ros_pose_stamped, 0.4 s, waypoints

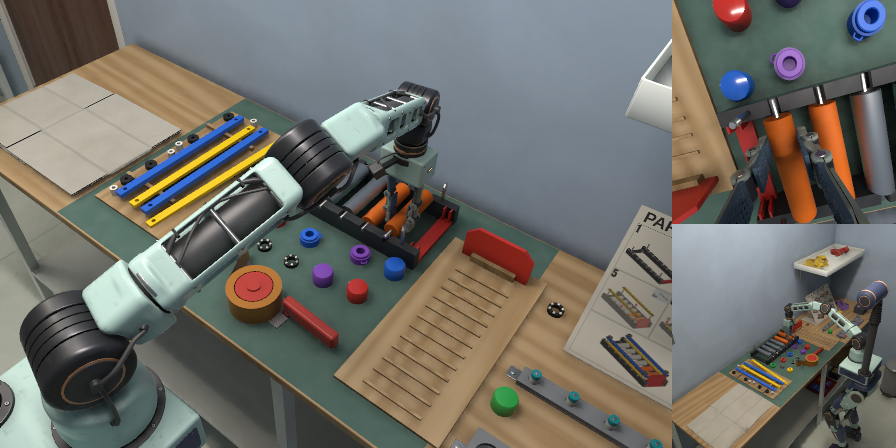R 700 -52 71, -1 0 -100, 0 100 0, 34. Base. Camera -99 -469 924, 57 42 -70, 61 -79 2
pose: {position: {x: 0.6996, y: -0.0515, z: 0.0715}, orientation: {x: 0.000, y: -1.000, z: 0.002, w: 0.005}}
gripper: {position: 0.0342}
base: {forward: 0.0000, left: 0.0000, turn_left: 0.000}

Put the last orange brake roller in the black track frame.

pose: {position: {x: 0.7004, y: -0.0513, z: 0.0600}, orientation: {x: 0.000, y: -1.000, z: -0.001, w: -0.002}}
gripper: {position: 0.0250}
base: {forward: 0.0001, left: 0.0000, turn_left: 0.000}
